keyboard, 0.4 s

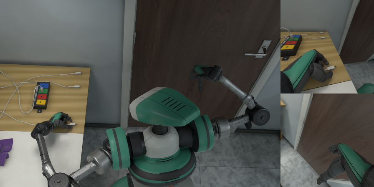R 393 1520 1076, 0 100 -1, -25 1 97, 96, tips 15 -12 123, 21 106 124, 4 106 125, -13 107 122, -28 104 102. L -265 1706 898, 64 76 7, 11 1 -99, 13, tips 16 -27 125, 15 -67 126, 7 -43 74, -10 -41 66, -22 -39 60. Base. Camera 2500, 5 84 54, 100 -6 0

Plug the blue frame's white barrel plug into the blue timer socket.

L> a1 r1 s1 x12 thumb 1 -9 0 index 1 9 0
